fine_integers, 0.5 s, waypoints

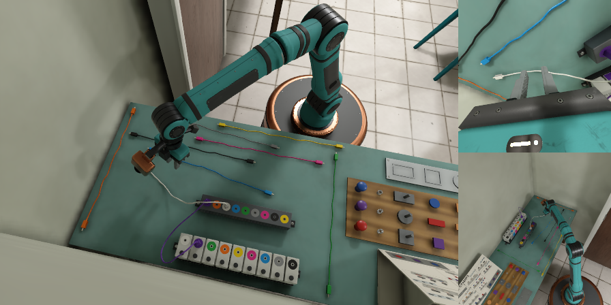R 844 -280 105, 19 0 -98, 4 100 1, 28. Camera 1043 87 1002, -35 -23 -91, -59 81 2
84403,-27958,10459,604,29482,69,2774

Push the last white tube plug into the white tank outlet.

87939,-37077,8856,14714,24069,-2697,2774
